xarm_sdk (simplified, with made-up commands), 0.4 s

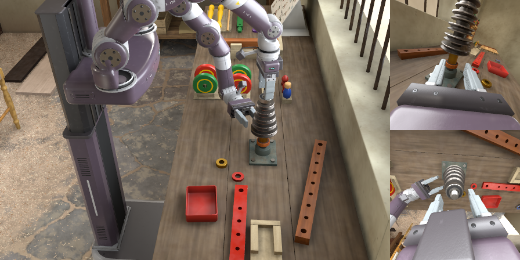R 531 -73 1080, 0 -1 -100, 24 -97 1, 63. L 492 3 891, 44 -90 0, -89 -44 8, 45. Base. Camera 447 -1319 1869, -10 79 -61, 99 9 -5
right.set_servo_cartesian([530.6, -73.1, 1079.5, 179.6, 0.3, 13.7])
right.set_gripper_position(572)
left.set_servo_cartesian([491.6, 3.3, 891.4, 91.5, -85.3, 24.7])
left.set_gripper_position(404)
base.move(0.0, 0.0, 0.0)

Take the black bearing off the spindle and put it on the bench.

right.set_servo_cartesian([531.1, -72.3, 1053.1, 179.8, -0.2, 13.8])
left.set_servo_cartesian([491.4, 2.6, 891.6, 91.0, -85.3, 25.2])
base.move(-0.1, -0.1, 0.0)
